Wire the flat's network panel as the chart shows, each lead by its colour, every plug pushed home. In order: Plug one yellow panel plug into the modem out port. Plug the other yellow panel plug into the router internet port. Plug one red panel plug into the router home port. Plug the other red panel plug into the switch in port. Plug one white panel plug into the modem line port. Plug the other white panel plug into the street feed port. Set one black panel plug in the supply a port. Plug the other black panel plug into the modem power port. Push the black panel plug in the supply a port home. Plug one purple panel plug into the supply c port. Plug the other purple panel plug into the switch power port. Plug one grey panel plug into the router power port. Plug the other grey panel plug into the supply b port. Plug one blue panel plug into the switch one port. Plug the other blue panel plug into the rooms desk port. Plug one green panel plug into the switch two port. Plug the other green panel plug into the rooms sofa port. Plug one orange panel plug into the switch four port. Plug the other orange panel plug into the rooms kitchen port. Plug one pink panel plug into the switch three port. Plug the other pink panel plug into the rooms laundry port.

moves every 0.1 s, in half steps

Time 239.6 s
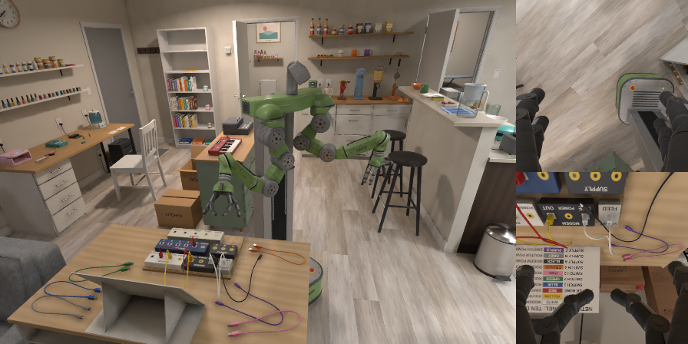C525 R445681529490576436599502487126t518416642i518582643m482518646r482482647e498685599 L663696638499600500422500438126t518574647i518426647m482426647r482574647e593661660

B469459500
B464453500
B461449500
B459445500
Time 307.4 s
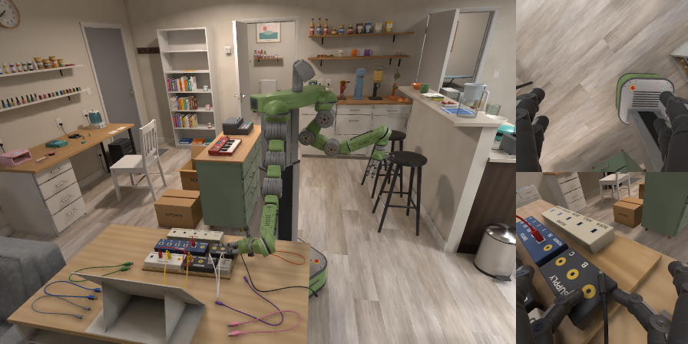C525 R460731535439547564577516562126t518417642i518582643m482519646r482471648e509667564 L676696659500600500421500438126t518574647i518426647m482426647r482574647e608661682

hold
hold
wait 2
R503498500497496502500
R506498501495494503500
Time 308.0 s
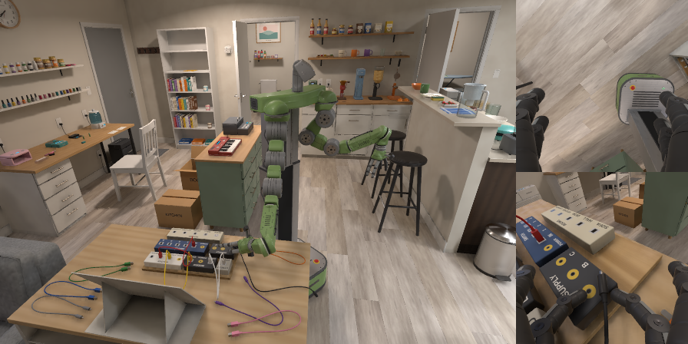C525 R460731534438547563576517562126t518418642i518582643m482518647r482473647e509668564 L676696659500600500421500438126t518574647i518426647m482426647r482574647e608661682

R507498503495494503500
R504496502496494505500
R504498502496494505500
R506498501495494503500
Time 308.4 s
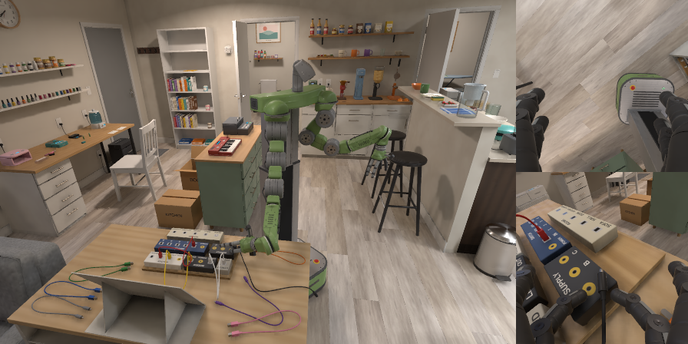C525 R461731534434547558573521565126t518418642i518582643m482518647r482473647e511671568 L676696659500600500421500438126t518574647i518426647m482426647r482574647e608661682

hold
hold
hold
hold
Rm500499500r500510500
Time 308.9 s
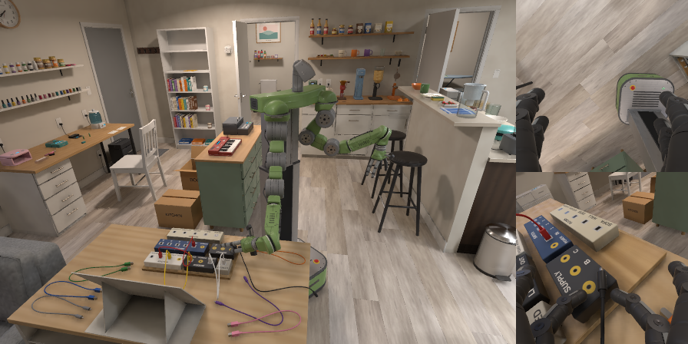C525 R462731534433548557572523566126t518418642i518582643m482518647r482473647e512672570 L676696659500600500421500438126t518574647i518426647m482426647r482574647e608661682

hold
Rm500499500
Rr500504500
hold
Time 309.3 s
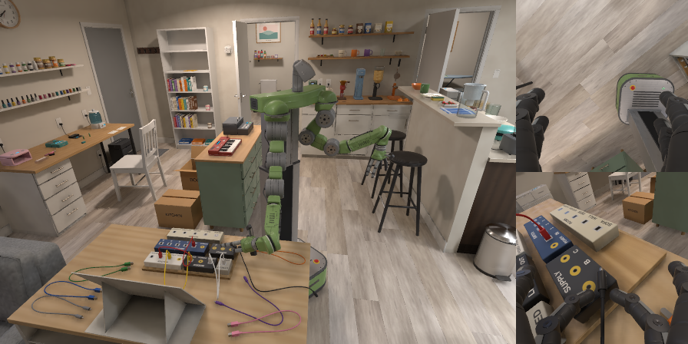C525 R462731534433548557572523566126t518417642i518582643m482517646r482484647e512672570 L676696659500600500421500438126t518574647i518426647m482426647r482574647e608661682

Rt500499500
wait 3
Rm500488497r500512497
Rm500488497
Rm500490498
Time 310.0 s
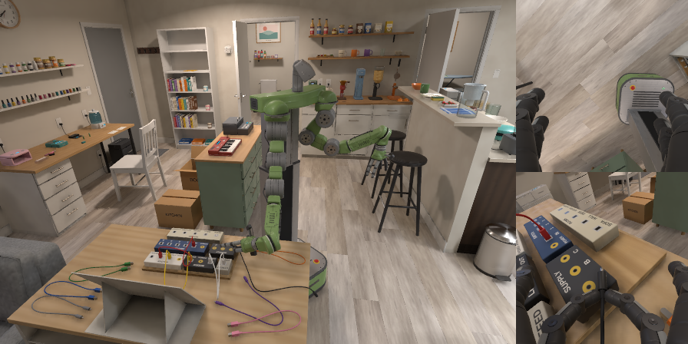C525 R462731534433548557572523566126t518417642i518582643m482510645r482490646e512672570 L676696659500600500421500438126t518574647i518426647m482426647r482574647e608661682

Rm500491498r500508498
Rm500486497r500513496
Rm500482494r500518493
Rm500479491r500522490
Rm500477488r500524487
Rm500476486r500526486
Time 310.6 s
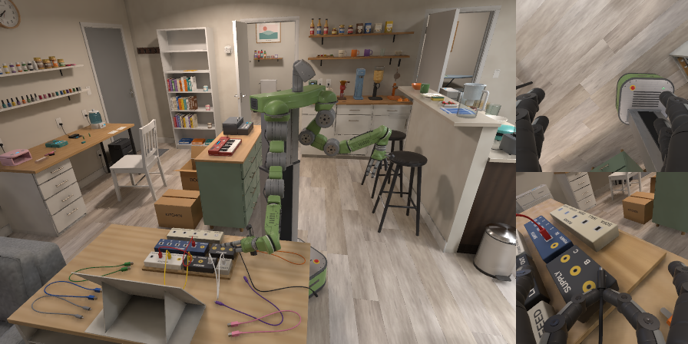C525 R462730534433548557572523566126t518417642i518582643m482508647r482490647e512672570 L676696659500600500421500438126t518574647i518426647m482426647r482574647e608661682

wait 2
Rm500489492r500514491
hold
Rr500514492
Rr500513493
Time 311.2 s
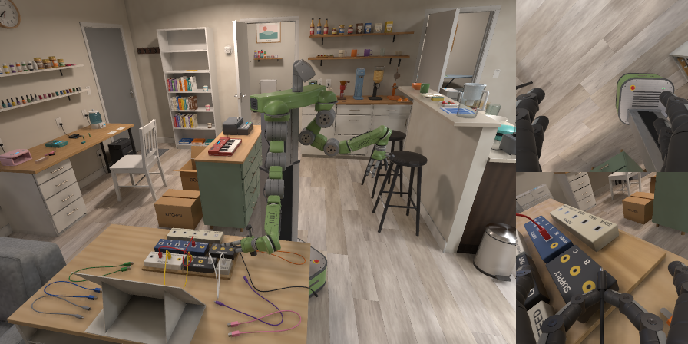C525 R462731534433548557572523566126t518417642i518582643m482509645r482491645e512672570 L676696659500600500421500438126t518574647i518426647m482426647r482574647e608661682

hold
Rm500489493
hold
hold
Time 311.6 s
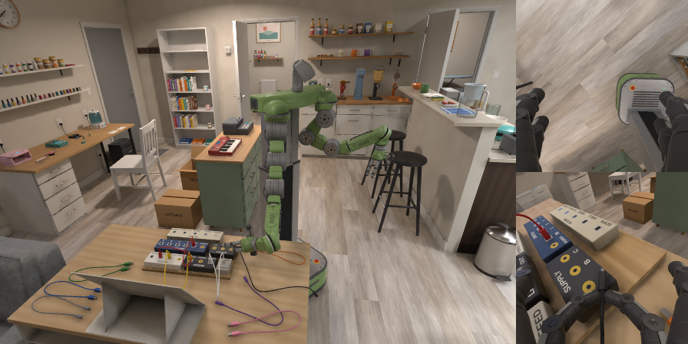C525 R462731534433548557572523566126t518417642i518582643m482509644r482491644e512672570 L676696659500600500421500438126t518574647i518426647m482426647r482574647e608661682

hold
R500482503
R500462503
R498436504490498500500
